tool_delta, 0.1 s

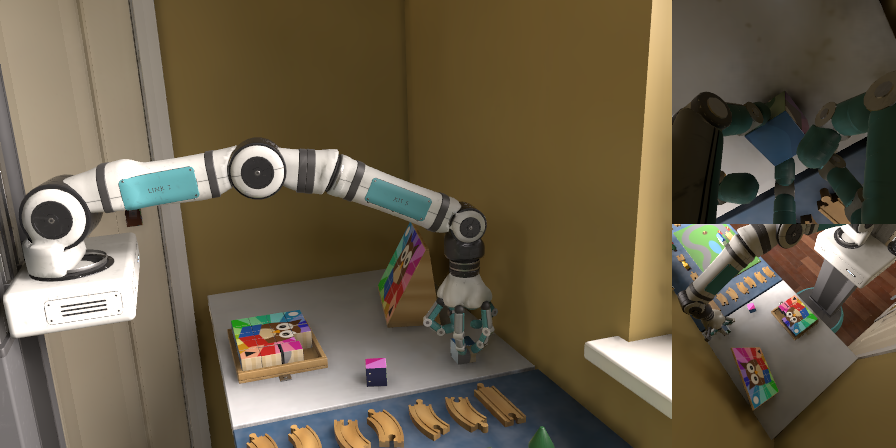R 225 589 1170, 0 100 0, 22 0 -97, 37, tips 0 -31 147, 26 -8 108, 13 20 148, -13 20 148, -25 -8 108. Base. Camera 631, -2 27 96, 100 6 0

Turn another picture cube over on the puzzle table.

R500500500500500500485t500513494i500500500m499490496r502488495l500500500 B500500500
